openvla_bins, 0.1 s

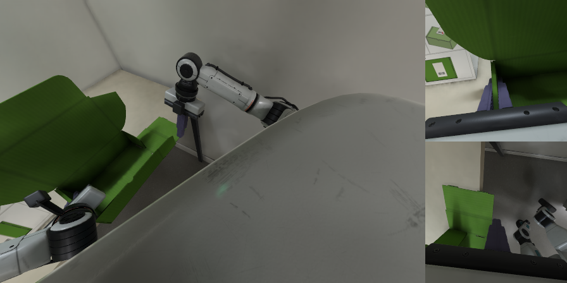R -129 -32 571, -26 67 70, 87 48 -14, 0. L -437 180 452, -69 2 72, 47 -74 48, 9. Base. Head -37 57. Camera 1311, 0 -55 -84

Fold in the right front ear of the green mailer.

122 135 125 125 128 127 1 128 128 128 128 128 128 15 128 128 128 128 128
